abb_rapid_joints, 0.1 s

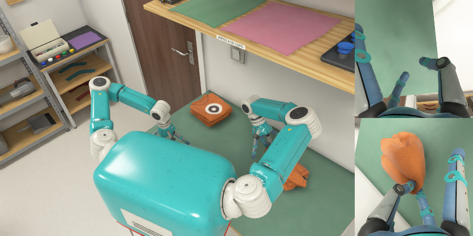R joints 96 39 -101 84 101 -98 8, 457 -238 897, -24 -47 -85, 55 66 -52, 0, tips 0 -5 125, 83 0 119, 0 8 128, -83 0 119. L joints 84 63 -84 136 -98 77 -82, 332 199 897, 7 1 -100, -99 -12 -7, 30, tips 0 22 123, 96 0 109, 0 -22 124, -96 0 108. Torso joints 413. Base. Camera -388 -381 1895, 60 42 -68, 46 -88 -14
T_ROB_R: MoveAbsJ [95.7,38.9,-100.7,84.4,101.3,-97.7,8.3], vmax, fine, tool0;
T_ROB_R: g_MoveTo 0.0;
T_ROB_R: Set_thumb [0.0,-4.6,124.9];
T_ROB_R: Set_index [82.9,0.0,118.9];
T_ROB_R: Set_middle [0.0,7.7,127.5];
T_ROB_R: Set_ring [-83.0,0.0,118.8];
T_ROB_L: MoveAbsJ [83.8,62.9,-83.9,135.7,-98.1,77.4,-82.0], vmax, fine, tool0;
T_ROB_L: g_MoveTo 30.5;
T_ROB_L: Set_thumb [0.0,22.0,122.9];
T_ROB_L: Set_index [95.6,0.0,108.7];
T_ROB_L: Set_middle [0.0,-21.9,123.7];
T_ROB_L: Set_ring [-96.4,0.0,108.4];
Set_torso [412.9];
Set_base [0.0,0.0,0.0];

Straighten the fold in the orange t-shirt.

T_ROB_R: MoveAbsJ [94.2,33.4,-100.6,77.6,101.2,-98.4,6.8], vmax, fine, tool0;
T_ROB_R: Set_thumb [0.0,19.7,107.3];
T_ROB_R: Set_index [84.9,0.0,117.3];
T_ROB_R: Set_middle [0.0,-30.4,98.9];
T_ROB_R: Set_ring [-85.6,0.0,116.9];
T_ROB_L: g_MoveTo 30.3;
T_ROB_L: Set_thumb [0.0,22.3,123.3];
T_ROB_L: Set_index [95.4,0.0,108.9];
T_ROB_L: Set_middle [0.0,-22.4,122.9];
T_ROB_L: Set_ring [-95.7,0.0,108.4];
Set_base [-0.2,0.0,0.0];
